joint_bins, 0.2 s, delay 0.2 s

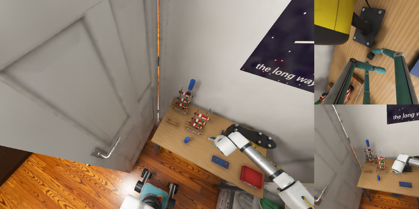R joints 119 59 -119 111 -117 63 75, 637 -286 36, 49 -12 -87, -84 21 -50, 60, tips 0 53 154, 24 14 199, -25 15 199. Torso joints 203. Base. Camera 211 19 986, 46 21 -86, 40 -91 -1

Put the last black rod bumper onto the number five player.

130 127 124 128 128 126 130 88 128 128 128 128 128 128 128 128 128 128 128 128 128
